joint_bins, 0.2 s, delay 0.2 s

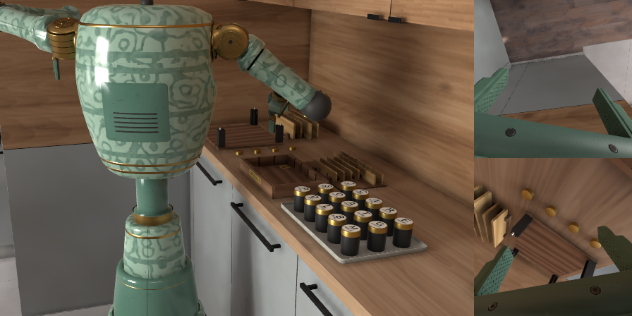R joints -3 54 -3 118 63 -78 -18, 437 -388 162, 59 4 -81, -74 42 -52, 110. L joints 114 65 -115 103 130 -102 67, 426 369 303, 0 0 -100, 0 100 0, 110. Torso joints 524. Base. Camera -1687 -367 674, 95 6 -30, 7 -100 1

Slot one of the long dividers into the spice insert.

108 130 159 126 166 89 164 255 128 128 128 128 128 128 128 255 128 128 128 128
